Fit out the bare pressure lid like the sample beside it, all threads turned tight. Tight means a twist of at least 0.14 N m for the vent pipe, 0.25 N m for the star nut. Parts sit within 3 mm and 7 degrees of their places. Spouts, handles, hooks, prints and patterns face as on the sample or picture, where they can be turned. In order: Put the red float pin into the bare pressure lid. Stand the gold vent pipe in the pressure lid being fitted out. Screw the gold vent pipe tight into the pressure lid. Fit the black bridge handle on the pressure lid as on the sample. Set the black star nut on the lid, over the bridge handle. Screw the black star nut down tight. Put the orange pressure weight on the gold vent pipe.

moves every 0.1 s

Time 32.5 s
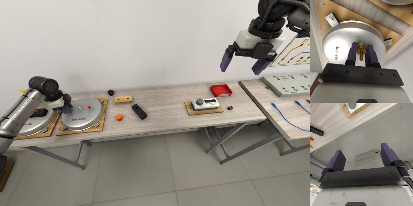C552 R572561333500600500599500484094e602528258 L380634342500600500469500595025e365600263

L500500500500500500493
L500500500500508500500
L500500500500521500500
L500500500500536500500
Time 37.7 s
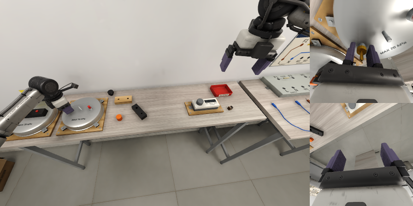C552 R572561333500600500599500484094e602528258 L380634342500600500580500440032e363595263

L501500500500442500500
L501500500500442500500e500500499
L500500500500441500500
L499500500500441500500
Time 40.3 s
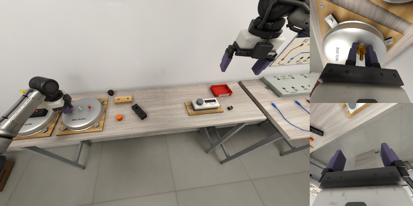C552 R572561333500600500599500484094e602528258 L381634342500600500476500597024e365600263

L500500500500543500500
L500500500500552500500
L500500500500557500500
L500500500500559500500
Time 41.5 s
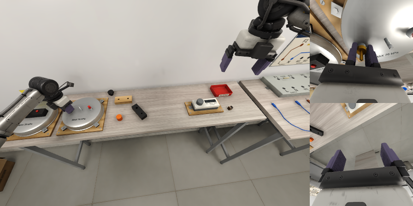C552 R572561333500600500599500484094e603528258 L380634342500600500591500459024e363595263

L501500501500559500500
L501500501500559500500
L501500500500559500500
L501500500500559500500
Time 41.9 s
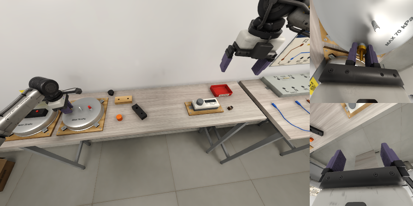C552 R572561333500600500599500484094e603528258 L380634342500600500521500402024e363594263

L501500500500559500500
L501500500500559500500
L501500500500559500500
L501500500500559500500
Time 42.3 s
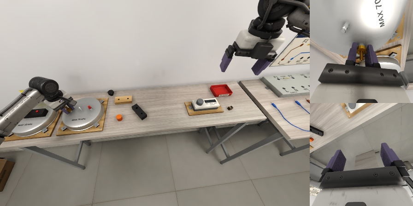C552 R572561333500600500599500484094e603528258 L380634342500600500442500419024e363593263

L501500500500559500500e499495501
L501500500500557500500
L500500500500549500500
L500500500500539500500
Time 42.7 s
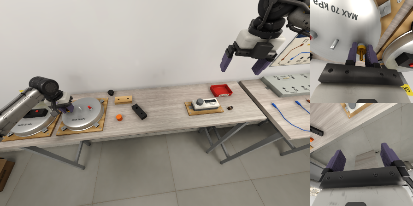C552 R572561333500600500599500484094e603528258 L380634342500600500401500483024e363592263

L500500500500523500500
hold
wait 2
L500500500500500500510
L500500500500500500508
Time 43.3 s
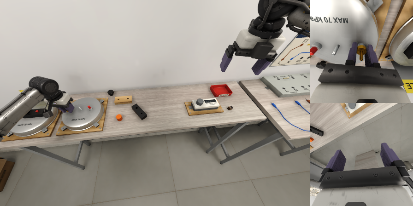C552 R572561333500600500599500484094e602528258 L380634342500600500400500503024e363592263

hold
hold
hold
hold
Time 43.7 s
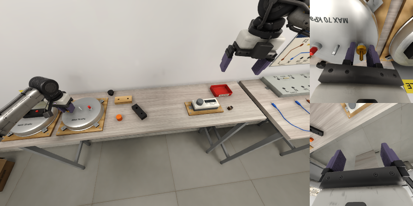C552 R572561333500600500599500484094e602528258 L380634342500600500400500503032e363592263

L500500500500492500500
L500500500500479500500
L500500500500464500500
L500500499500452500500
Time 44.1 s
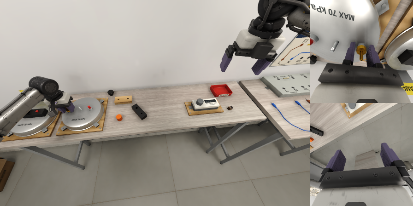C552 R572561333500600500599500484094e602528258 L380634342500600500403500476032e363592263

L500500499500445500500
L500500500500442500500
L500500500500441500500e500500501
L500500500500441500500
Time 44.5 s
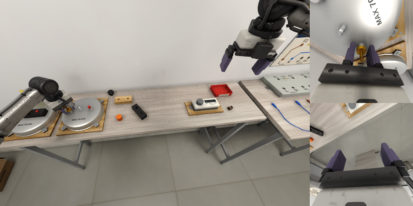C552 R572561333500600500599500484094e602528258 L380634342500600500449500414032e363593262

L500500500500441500500
L500500500500441500500
L500501500500441500500
L500500500500442500500
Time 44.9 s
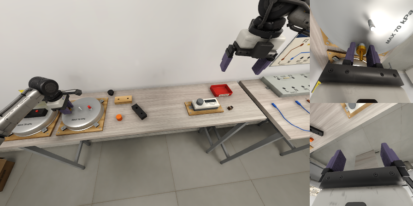C552 R572560333500600500599500484094e602528258 L380634342500600500520500402032e363594262

L500500500500442500500
L500500500500441500500e501501501
L501500500500441500500
L500500500500441499500
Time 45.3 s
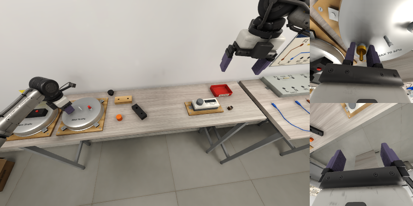C552 R572561333500600500599500484094e602528258 L380634342500600500590501457032e363595262

L500500500500442499500
L500500500500441500500
L500500500500441500500
L500500500500441500500
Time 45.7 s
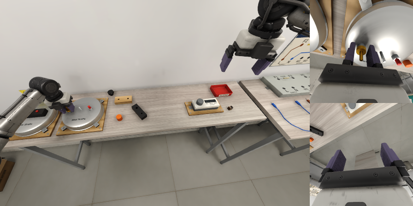C552 R572561333500600500599500484094e602528258 L380634342500600500596500528032e364597263

L500500500500442500500e500500500
L500500500500442500500
L500500500500441500500
L500500500500441500500
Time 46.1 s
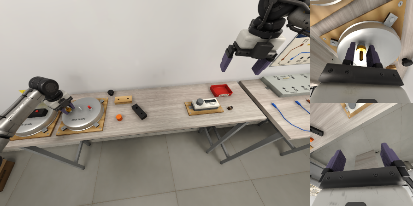C552 R572561333500600500599500484094e602528258 L380634342500600500544500590032e364598263

L500500500500446500500
L500500500500455500500
L500500500500470500500
L500500500500485500500
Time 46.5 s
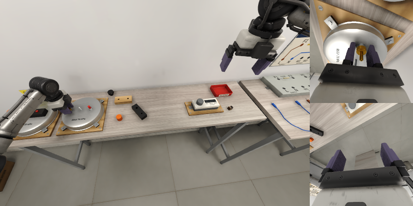C552 R572561333500600500599500484094e602528258 L380634342500600500476500597032e365600263

hold
hold
L500500500500501500493
hold
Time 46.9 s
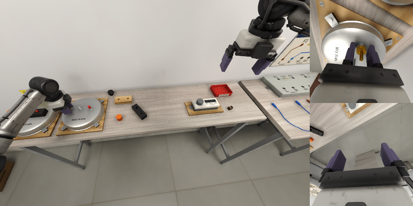C552 R572561333500600500599500484094e602528258 L380634342500600500468500595032e365600263

hold
hold
hold
L500500500500500500493
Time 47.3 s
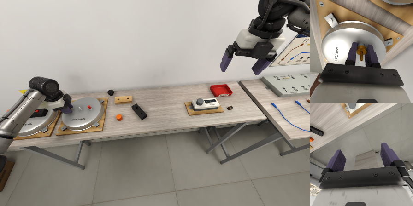C552 R572561333500600500599500484094e602528258 L380634342500600500469500595025e365600263

hold
L500500500500500500493
L500500500500507500500
L500500500500520500500
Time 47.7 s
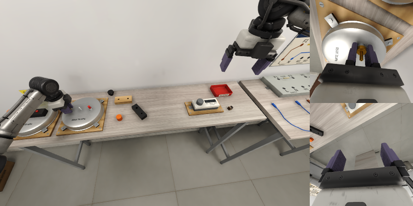C552 R572561333500600500599500484094e602528258 L380634342500600500472500596024e365600263

L500500500500536500500
L500500500500549500500
L500500500500556500500
L500500500500558500500
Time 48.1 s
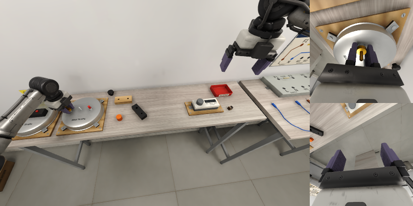C552 R572561333500600500599500484094e602528258 L380634342500600500533500594024e365599263

L500500500500559500500
L500500500500559500500e498494500
L500500500500559500500
L500500500500558500500
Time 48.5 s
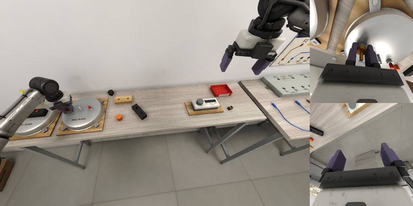C552 R572561333500600500599500484094e602528258 L380634342500600500592500539024e364597263

L500500500500558500500
L500500500500559500500
L500500500500559500500
L500500500500559500500
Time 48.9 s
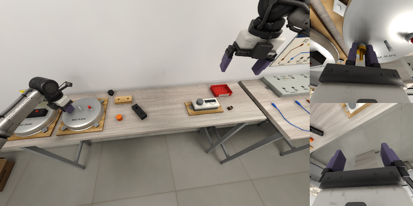C552 R572561333500600500599500484094e602528258 L380634342500600500595500468024e363596262

L500500500500559500500e498494500
L500500500500559500500
L500500500500559500500
L500500500500559500500
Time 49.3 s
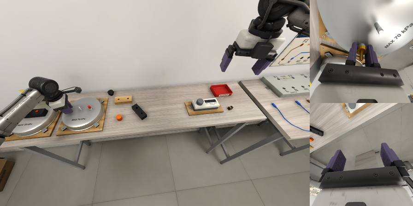C552 R572561333500600500599500484094e602528258 L380634342500600500531500405024e363594262

L500500500500559500500
L500500500500558500500
L500500500500558500500
L500500500500559500500
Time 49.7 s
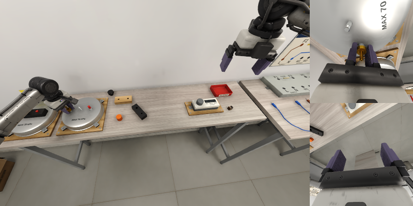C552 R572561333500600500599500484094e602528258 L380634342500600500451500413024e363593263

L500500500500559500500
L500500500500559500500e499495500
L500500500500554500500
L500500500500545500500
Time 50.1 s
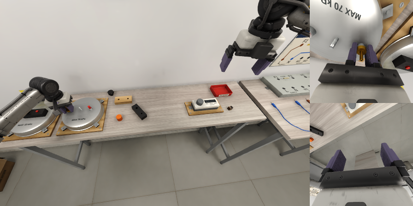C552 R572561333500600500599500484094e602528258 L380635342500600500403500476024e363592263

L500500500500530500500
L500500500500515500500
hold
hold
